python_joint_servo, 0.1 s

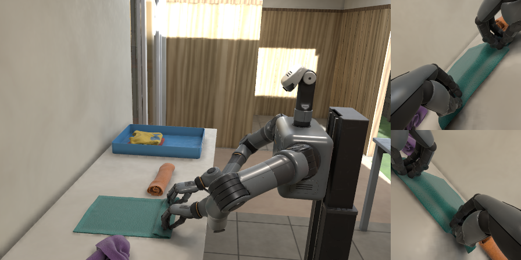R joints 28 53 -70 115 -23 -53 82, 541 -80 818, 45 1 -89, 85 30 43, 0, tips 18 49 118, 24 56 123, 6 60 124, -13 56 121. L joints 73 58 -119 118 -18 -65 120, 531 90 821, 44 2 -90, -87 24 -43, 0, tips 17 -42 122, 24 -58 124, 6 -58 124, -13 -56 121. Torso joints 627. Base. Camera 321 1264 1605, 10 -95 -30, -99 -11 3
right.servo_j([0.489, 0.930, -1.221, 1.999, -0.406, -0.920, 1.431])
right.gripper.move(0.000)
right.move_thumb(0.018, 0.049, 0.118)
right.move_index(0.024, 0.056, 0.123)
right.move_middle(0.006, 0.060, 0.124)
right.move_ring(-0.013, 0.056, 0.121)
left.servo_j([1.278, 1.010, -2.069, 2.067, -0.310, -1.132, 2.090])
left.gripper.move(0.000)
left.move_thumb(0.017, -0.042, 0.122)
left.move_index(0.024, -0.058, 0.124)
left.move_middle(0.006, -0.058, 0.124)
left.move_ring(-0.013, -0.056, 0.121)
torso.move(0.627)
base.move(0.000, 0.000, 0.000)

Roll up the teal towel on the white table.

right.servo_j([0.482, 0.931, -1.220, 1.998, -0.414, -0.917, 1.437])
right.move_thumb(0.021, 0.066, 0.109)
right.move_index(0.023, 0.042, 0.116)
right.move_middle(0.006, 0.050, 0.120)
right.move_ring(-0.013, 0.055, 0.121)
left.servo_j([1.270, 1.009, -2.071, 2.063, -0.323, -1.135, 2.098])
left.move_thumb(0.017, -0.042, 0.123)
left.move_index(0.024, -0.054, 0.124)
left.move_middle(0.006, -0.053, 0.124)
left.move_ring(-0.012, -0.050, 0.120)
